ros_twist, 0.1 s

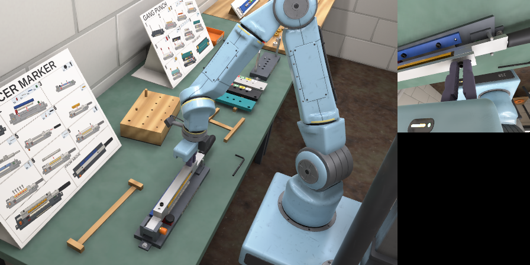R 402 72 946, 0 0 -100, -5 -100 0, 8. Base. Camera 85 862 1717, 28 -73 -62, -90 -42 9

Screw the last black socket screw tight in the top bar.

twist: {linear: {x: -0.015, y: 0.009, z: 0.000}, angular: {x: 0.00, y: 0.01, z: -2.15}}
gripper: {position: 0.000}
cmd_vel: {linear: {x: 0.000, y: 0.000}, angular: {z: 0.00}}
